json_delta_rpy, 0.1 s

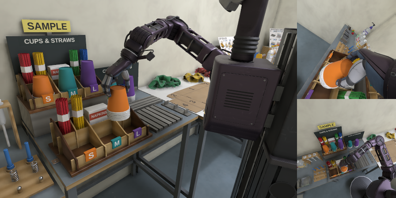R 425 60 211, 0 -1 -100, 61 79 -1, 55, tips 13 3 105, 20 71 105, 5 71 106, -8 35 49, -18 35 44. Base. Camera 127 613 452, 29 -87 -39, -94 -33 5

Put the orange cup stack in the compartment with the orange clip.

{"arm": {"position": {"x": 13.6, "y": 19.7, "z": -6.7}, "rotation": {"roll": 0.0, "pitch": 0.1, "yaw": 2.4}, "grip": 0.50}}
